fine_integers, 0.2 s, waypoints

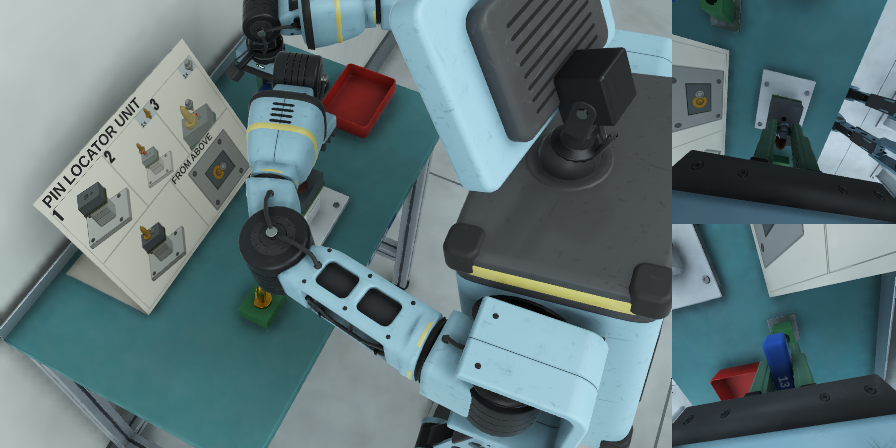R 615 -262 960, -1 0 -100, 100 -5 -1, 20. L 463 -102 1023, 0 0 -100, -100 5 0, 21. Base. Camera 87 589 2023, 22 -49 -84, -91 -41 0
61535,-26179,96032,-22762,-21628,123,1963,46331,-10228,102301,-21597,22806,-65,2057,0,0,0

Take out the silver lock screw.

61492,-26087,94532,-22773,-21644,103,4364,46233,-9252,106500,-21910,22736,-410,0,-3,-1,0
